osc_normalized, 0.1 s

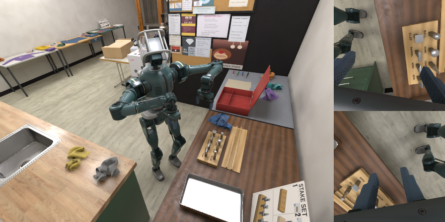R 410 -175 297, 0 0 -100, -100 0 0, 38. L 408 137 296, 0 -1 -100, 100 0 0, 110. Base. Camera 1009 -654 1005, -64 47 -61, 63 77 -7

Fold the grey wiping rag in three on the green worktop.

[0.000, 0.000, 0.000, 0.000, 0.000, 0.000, 0.31, 0.000, 0.000, 0.000, 0.000, 0.000, 0.000, -1.00, -0.005, -0.005, -0.009]
